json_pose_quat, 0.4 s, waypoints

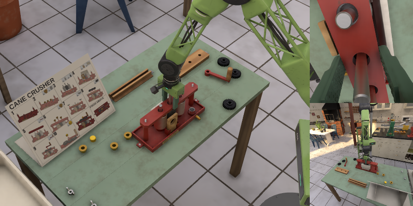R 712 -157 128, 0 0 -100, 81 -58 0, 50. Base. Camera 585 1069 1499, 10 -66 -74, -99 -16 1
{"arm": {"position": [0.712, -0.157, 0.128], "rotation": [0.000, 0.889, 0.459, 0.000], "gripper": 0.050}, "base": [0.000, 0.000, 0.000]}

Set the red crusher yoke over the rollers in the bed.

{"arm": {"gripper": 0.060}}
